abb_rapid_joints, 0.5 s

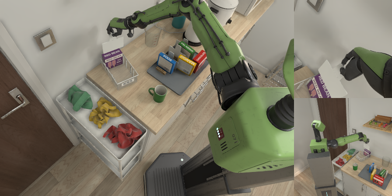R joints -49 103 68 -4 121, 468 -706 291, 19 -19 -96, 85 -46 26, 0, tips 18 50 118, 22 67 125, 2 55 122, -10 40 66. Torso joints 901. Base. Camera 422 162 1049, -13 -50 -85, -99 8 10
MoveAbsJ [-48.8,102.8,67.7,-4.1,120.5], vmax, fine, tool0;
g_MoveTo 0.0;
Set_thumb [18.2,49.9,118.2];
Set_index [22.0,67.4,125.0];
Set_middle [2.4,55.5,122.0];
Set_ring [-9.9,40.3,65.8];
Set_torso [901.4];
Set_base [0.0,0.0,0.0];

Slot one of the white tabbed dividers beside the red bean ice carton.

MoveAbsJ [-48.7,102.6,67.8,-4.2,120.4], vmax, fine, tool0;
Set_thumb [17.7,57.1,114.7];
Set_index [22.3,64.8,124.4];
Set_middle [3.4,49.8,119.2];
Set_ring [-9.9,40.3,65.9];
Set_torso [865.1];
